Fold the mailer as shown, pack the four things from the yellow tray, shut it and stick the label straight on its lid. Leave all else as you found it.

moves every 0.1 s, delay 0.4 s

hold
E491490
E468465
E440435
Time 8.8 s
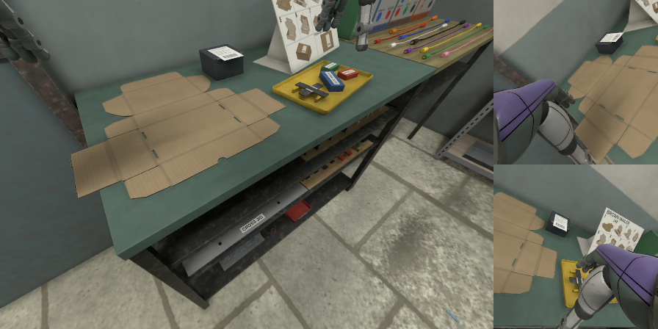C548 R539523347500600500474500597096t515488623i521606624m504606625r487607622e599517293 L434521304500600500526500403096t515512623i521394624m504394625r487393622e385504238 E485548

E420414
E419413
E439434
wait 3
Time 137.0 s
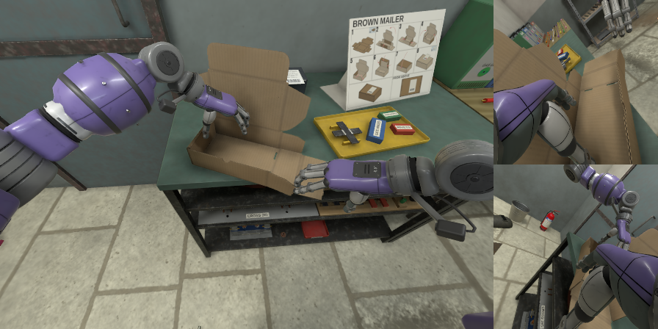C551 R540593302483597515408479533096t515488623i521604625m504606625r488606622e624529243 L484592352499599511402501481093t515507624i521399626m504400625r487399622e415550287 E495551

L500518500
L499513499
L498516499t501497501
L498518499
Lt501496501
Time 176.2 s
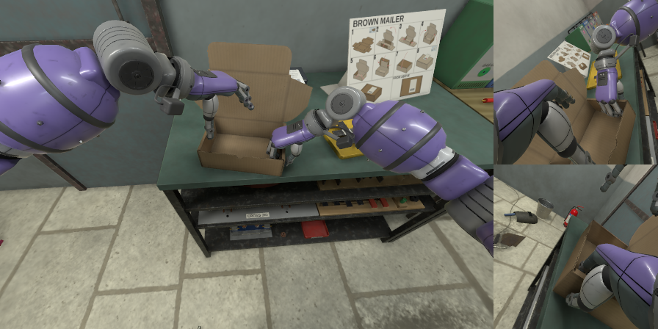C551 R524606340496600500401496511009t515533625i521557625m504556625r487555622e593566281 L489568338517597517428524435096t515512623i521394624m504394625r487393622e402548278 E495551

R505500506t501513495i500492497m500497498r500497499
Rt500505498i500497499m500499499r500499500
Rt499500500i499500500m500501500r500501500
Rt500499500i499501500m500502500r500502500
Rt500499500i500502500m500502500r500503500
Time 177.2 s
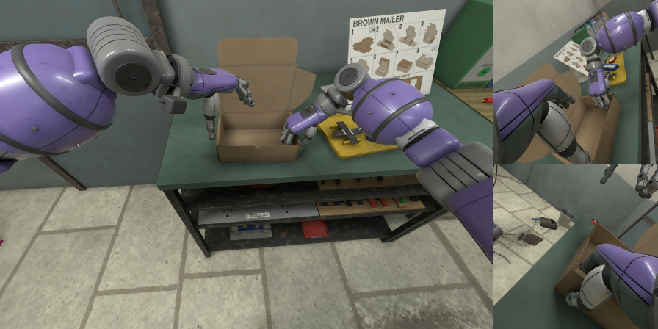C551 R535606353497600499401497487009t516534624i520558625m504557624r487555622e583561291 L490566337519597517431525432096t515512623i521394624m504394625r487393622e401548278 E495551

Rt500497500i500503500r500506500
hold
R500497500
R500479500
R501460500500501500500
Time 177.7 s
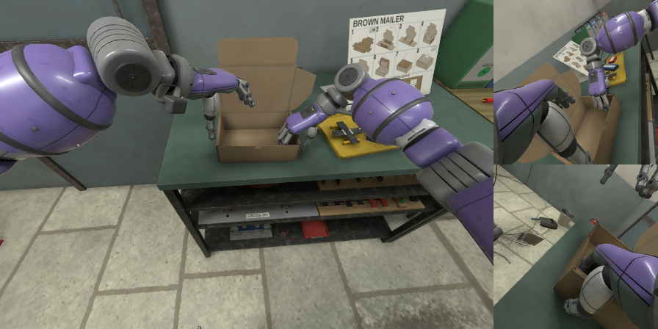C551 R535606353497600500401497487033t515523624i521571625m504571625r487571622e583561291 L490567337519597517431525432096t515512623i521394624m504394625r487393622e401548278 E495551

R502454499500505501500
R503461498499510501500
R504474498499514501500
R505483498500517501500e520495488
R505490497500518502500
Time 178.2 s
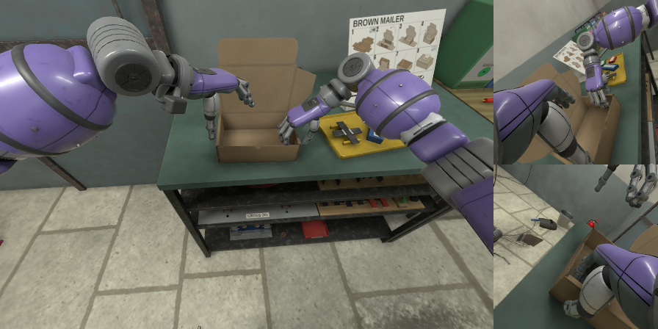C551 R535598353497600500401497487035t515522624i521572625m504572625r488573622e585558291 L490567337519597517431525432096t515512623i521394624m504394625r487393622e401548278 E495551

R506492496500519502500
R506493496500518501500
R505493497501518501500
R505494497501518502500
R505494497500519502500
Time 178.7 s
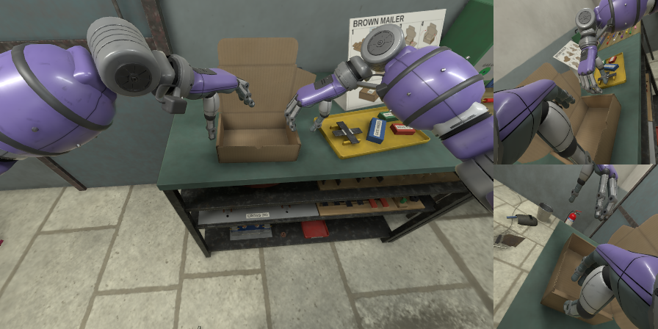C551 R537585352495600501401495512036t515522624i521572625m504572625r488573622e593554287 L490567337519597517431525432096t515512623i521394624m504394625r487393622e401548278 E495551

R506493497500519501500
R505493497500517501500
R503496498500511501500
hold
hold
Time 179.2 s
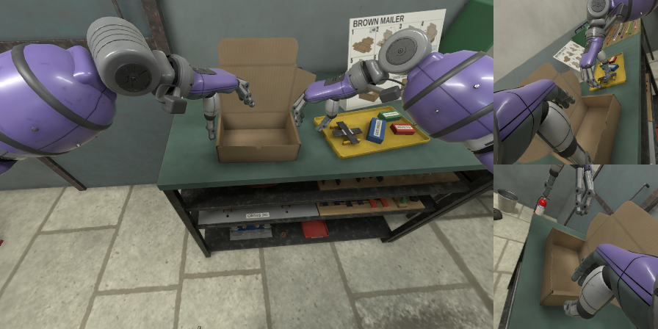C551 R540581350493600503410492544036t515522624i521572625m504572625r488573622e602554279 L490567337519597517431525432096t515512623i521394624m504394625r487393622e401548278 E495551

hold
hold
R500500499
R500499498 L500499499
L500499498
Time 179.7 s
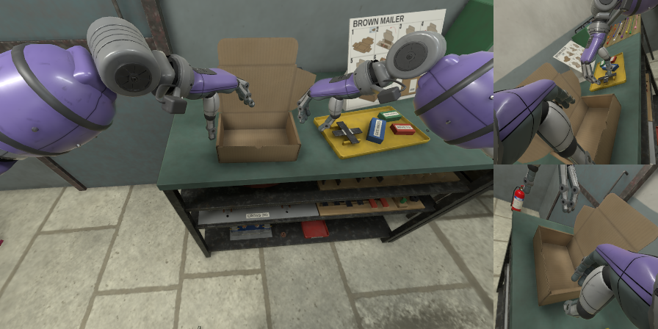C551 R541579349493600504419491558036t515522624i521572625m504572625r488573622e605553276 L490567337519597517431525432096t515512623i521394624m504394625r487393622e401548278 E495551

hold
hold
hold
E498497
E491487
E484476
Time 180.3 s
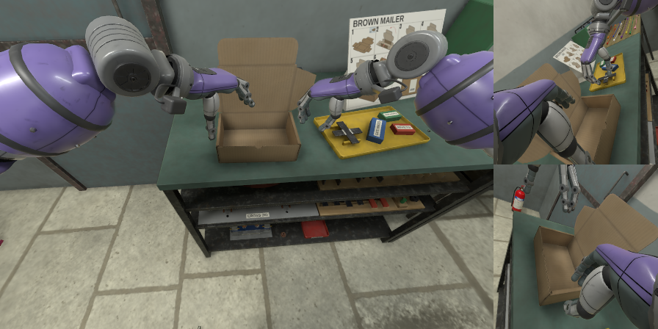C551 R541579349493600504419491558036t515522624i521572625m504572625r488573622e605553276 L490566337519597517431525432096t515512623i521394624m504394625r487393622e401548278 E495551

E484476
hold
hold
hold
hold
hold
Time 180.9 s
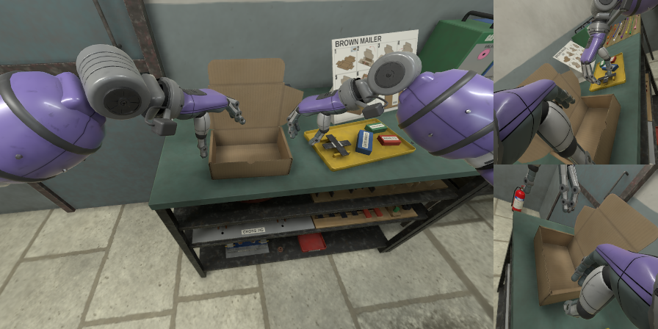C547 R535581350492600504416491554036t515522624i521572625m504572625r488573622e603555280 L484568335518597518435525429096t515512623i521394624m504394625r487393622e399549271 E492546

hold
R503500498 L497499500500499500500
R513498492500498499500 L479493496496494496500
R525495484499497498500 L459486491493489492500
R531493479499496497500 L448483487491487490500e467488463
R531493479499496497500 L448483486490487490500
R532494480498496498500 L447483487489486489500
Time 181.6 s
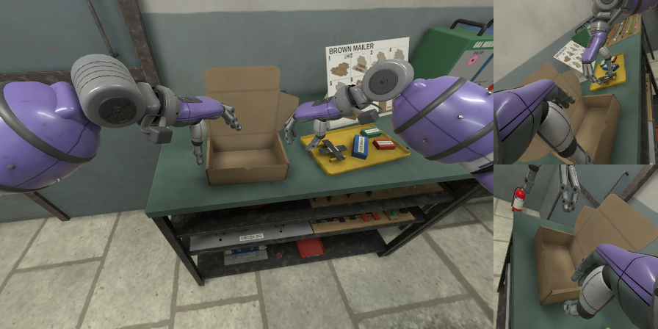C546 R534581349492600504415492553036t515522624i521572625m504572625r488573622e602555281 L482568335518597518436525427096t515512623i521394624m504394625r487393622e398550270 E491545

R531495481498496498500 L447484488489486489500
R520497488 L446483488490486489500
R507499495 L447483488490486490500
L446483488490486490500
R500500501 L446483488490486489500
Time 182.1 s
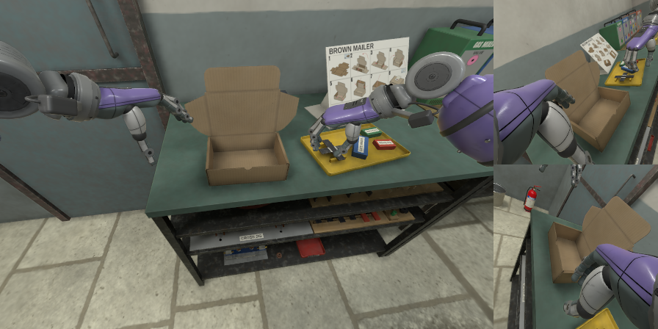C546 R550578339496600502412496547036t515522624i521572625m504572625r488573622e612549271 L457559328533594508460521411096t515512623i521394624m504394625r487393622e384545253 E491545

L447483487490486489500
L447483486490486489500
L448484487490487490500
L450485488491487490500
L468490492494492494500
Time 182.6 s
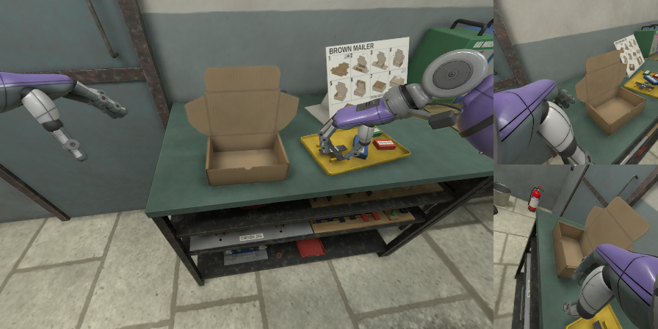C546 R554577337497600501411497545036t515522624i521572625m504572625r488573622e615546267 L430550321549587502487510401096t515512623i521394624m504394625r487393622e376538233 E491545

L489497497497497498500
hold
hold
hold
hold
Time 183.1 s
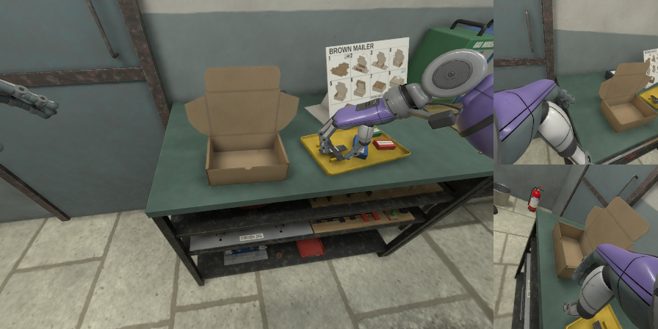C546 R554577337497600501411497545036t515522624i521572625m504572625r488573622e615547267 L409543315562579501507496400096t515512623i521394624m504394625r487393622e374532221 E491545

B501499500
B505495500
B510489500
B516482500
B521477499
B525472499
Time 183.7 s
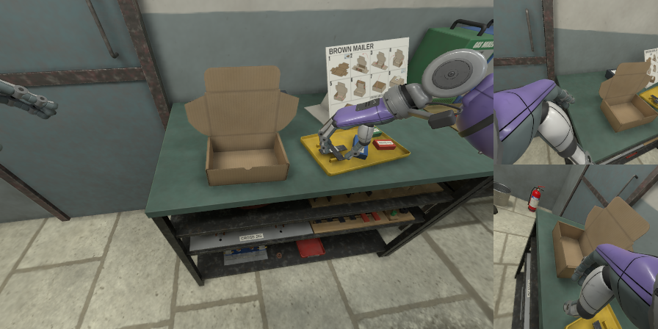C546 R554577337497600501411497545036t515522624i521572625m504572625r488573622e615547267 L409543316562579501507496400096t515512623i521394624m504394625r487393622e374532221 E491545

B528469499
L500500500 B531465500
B534463500
B535462499
B534462499
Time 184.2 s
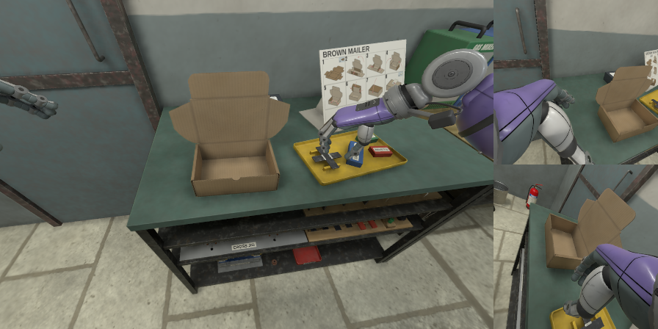C546 R554577337497600501411497545036t515522624i521572625m504572625r488573622e614547266 L409543316562579501507496400096t515512623i521394624m504394625r487393622e373532220 E491545

B533463499
B531465500
B528469499
B525472499
B521477499
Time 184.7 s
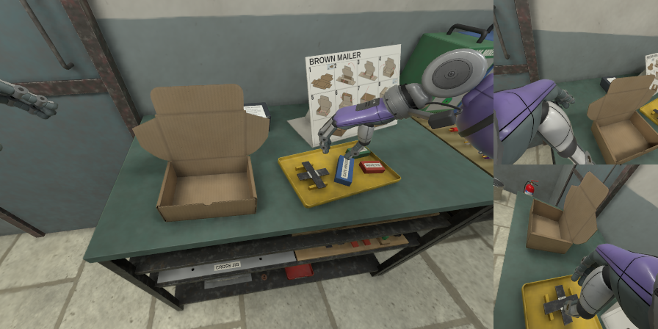C546 R554577337497600501411497545036t515522624i521572625m504572625r488573622e613547265 L409543315562579501507496400096t515512623i521394624m504394625r487393622e372532219 E491546

B516482500
B510489500
B505495500
hold
hold
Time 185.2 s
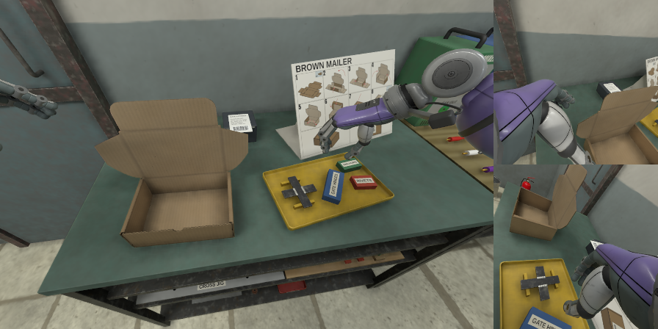C546 R554577337497600501411497545036t515522624i521572625m504572625r488573622e614547266 L409543315562579501507496400096t515512623i521394624m504394625r487393622e373532220 E491545

hold
hold
hold
E494512
E485532
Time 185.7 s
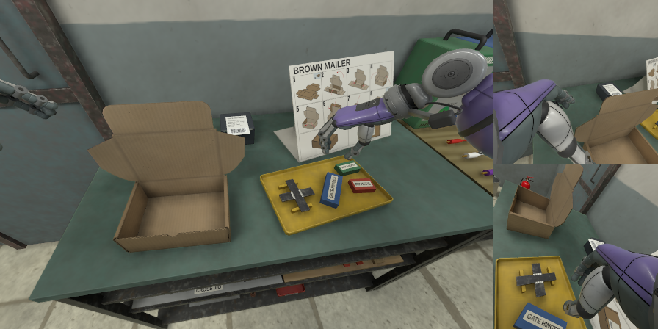C546 R554577337497600501411497545036t515522624i521572625m504572625r488573622e615547267 L409543316562579501507496400096t515512623i521394624m504394625r487393622e374532222 E491545

E478550
E478550
hold
hold
hold
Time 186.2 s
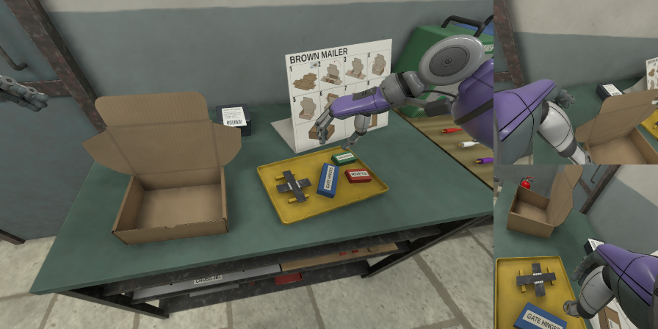C549 R550576340497600501410497543036t515522624i521572625m504572625r488573622e614545272 L406542314562579503510496401096t515512623i521394624m504394625r487393622e374531218 E490549

hold
hold
hold
hold
R506517498500499499500t500495500i500505500m500506500r500505500
R513535496500498499500t500489500i500511500m500511500r500511500
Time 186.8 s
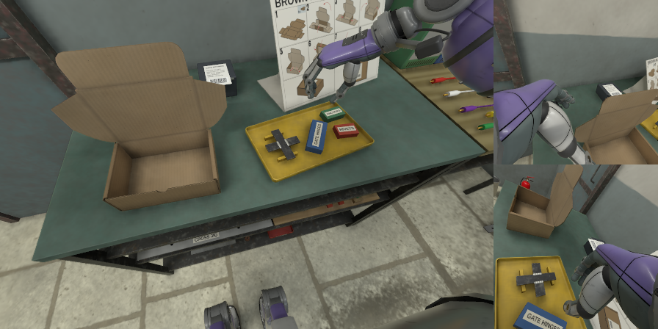C558 R543573345497600501407497537036t515522624i521572625m504572625r488573622e611543281 L401539309561579507517496401096t515512623i521394624m504394625r487393622e375528212 E486558

R517545494499497499500
R516542495500497499500
R510526497500498499500
hold
R500501500
hold
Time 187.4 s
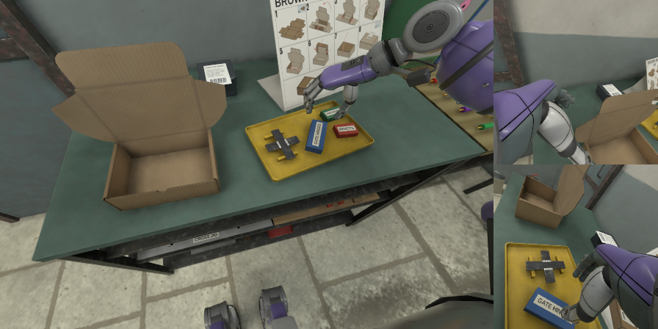C558 R548587343498600500406498534055t515512624i521582625m504582625r488583622e613543278 L401539309561579507517496401096t515512623i521394624m504394625r487393622e375528212 E486558

hold
hold
R499499499
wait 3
R500514500
R500527500
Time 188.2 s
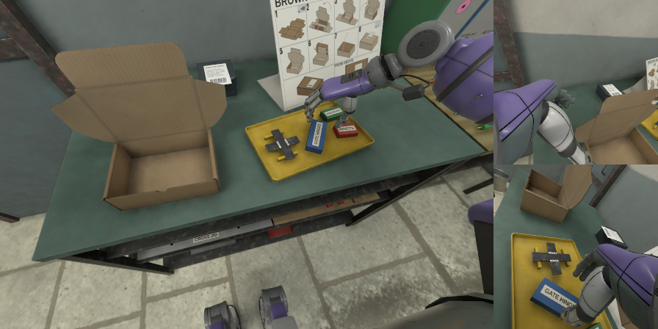C558 R550591343499600500405499533057t515511624i521583625m504583625r488583622e614544276 L401539309561579507517496401096t515512623i521394624m504394625r487393622e375528212 E486558

R500532500
R500528500
R500522500
R500516500
R500509500
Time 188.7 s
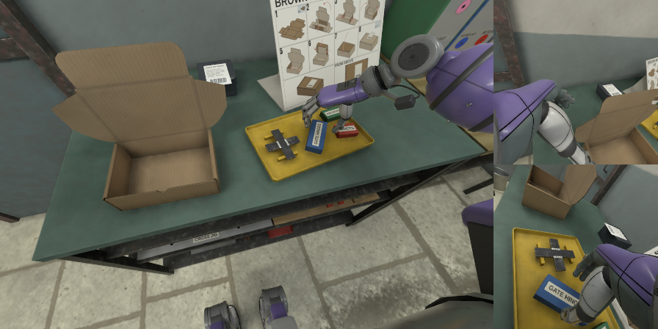C558 R550598343499600500405499533057t515511624i521583625m504583625r488583622e613546276 L401539309561579507517496401096t515512623i521394624m504394625r487393622e375528212 E486558

hold
hold
Rt500504500i500497500m500497500r500497500
Rt500506500i500495500m500495500r500495500
Rt500505500r500495500
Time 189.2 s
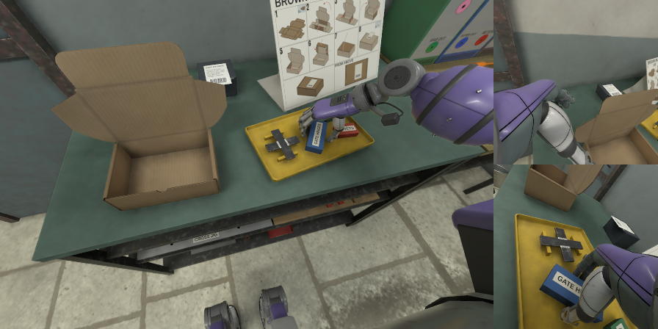C558 R550607343499600500406499533057t515511624i521583625m504583625r488583622e612550275 L401539309561579507517496401096t515512623i521394624m504394625r487393622e375528212 E486558

Rt500506500i500497500m500499500
Rt500501500m500499500
Rt500505500i500496500m500498500
Rt500498500i500498500r500497500
Rt500498500m500495500r500495500
Ri500501500r500495500
Rm500498500r499500500
Rt501509499i500496499r500499500
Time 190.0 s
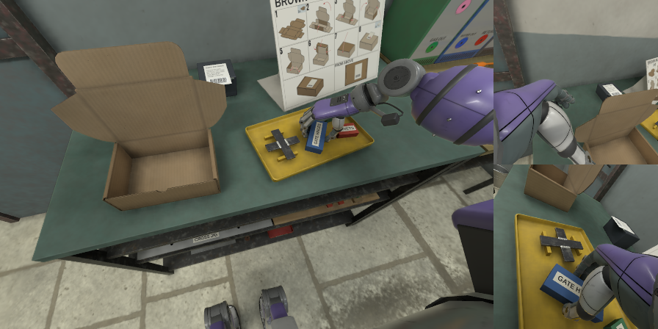C558 R550607343499600500405499533044t515518624i521576625m504577625r488578622e612550275 L401539309561579507517496401096t515512623i521394624m504394625r487393622e375528212 E486558

Rt501518497i500490499m500497499r500497499
R500499500t502524495i500487498m500494498
R500495500t501522495m500493498r500496499
R500488500t501522495i500487498m500492498
R500479500
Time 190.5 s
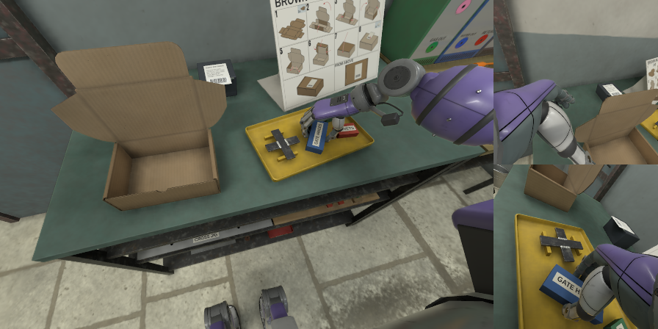C558 R550607343499600500405499533043t515517624i521575625m504575625r487574622e612550275 L401539309561579507517496401096t515512623i521394624m504394625r487393622e375528212 E486558

R500473500
R499469500
R499469501
R500480500
R501492500
